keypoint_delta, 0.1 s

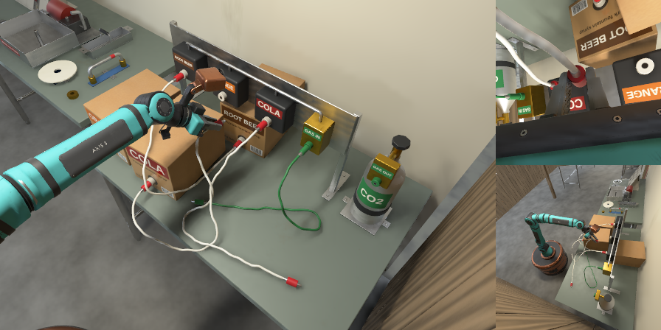R -95 764 783, 64 64 41, -54 1 84, 21. Base. Camera 1800, 1 78 63, 100 -1 0

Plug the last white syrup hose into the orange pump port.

R489518552467504545484503506
